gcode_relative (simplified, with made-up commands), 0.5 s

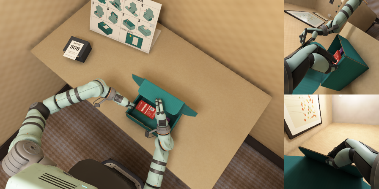R 546 -4 220, 76 64 0, 0 0 100, 0, tips 12 32 104, 18 41 105, 5 44 104. L 487 116 94, 28 -34 -90, -7 93 -37, 4, tips 13 -32 104, 18 -48 105, 4 -48 105. Base. Camera 235 -139 1144, 30 21 -93, 56 -83 -1

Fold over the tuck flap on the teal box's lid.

T1 G91 G1 X-20.8 Y-8.2 Z14.3 A0.7 B4.8 C-0.4 S2.4
T1 M100 (thumb) -2.6 -25.9 11.5
T1 M100 (index) 2.7 19.2 7.6
T1 M100 (middle) 2.8 12.9 5.6
T2 G91 G1 X0.7 Y-1.4 Z6.8 A0.0 B0.0 C0.0 S39.1
T2 M100 (thumb) -6.5 1.5 -2.3
T2 M100 (index) 0.0 -16.1 0.6
T2 M100 (middle) 0.0 -15.9 0.7
